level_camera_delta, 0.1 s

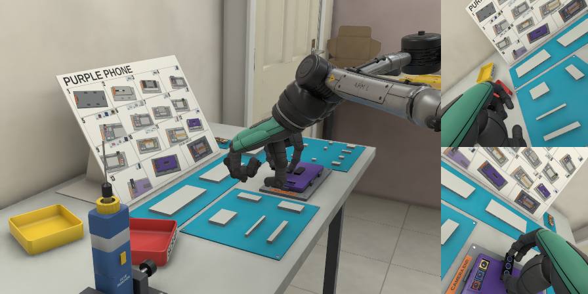R 151 365 985, 0 100 1, -79 0 62, 30, tips 15 25 124, 24 71 126, 6 69 125, -11 43 56, -22 42 52. L 62 303 704, 0 100 0, 91 0 -41, 17, tips 17 -24 107, 17 -69 108, 7 -43 74, -10 -41 66, -21 -39 60. Base. Camera 1263, 0 31 95, 100 -1 0

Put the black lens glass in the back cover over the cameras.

R498505469500500500485t501507499i499494499m500500500r500500500l500500499 L500500500500500500501t500500500i500500500m500500500r500500499l501500500
